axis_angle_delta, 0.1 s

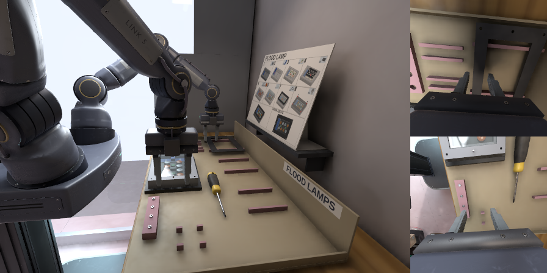R 366 -228 120, 0 0 -100, 100 0 0, 55. L 553 277 54, 0 0 -100, 100 0 0, 42. Base. Camera 369 -672 365, 15 94 -30, 99 -15 2

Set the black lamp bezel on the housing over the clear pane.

right position: 0.0 0.0 0.0
left position: 0.0 0.0 -0.8; rotation: 0.09 -0.98 0.17 0.1
base: 0.0 0.0 0.0
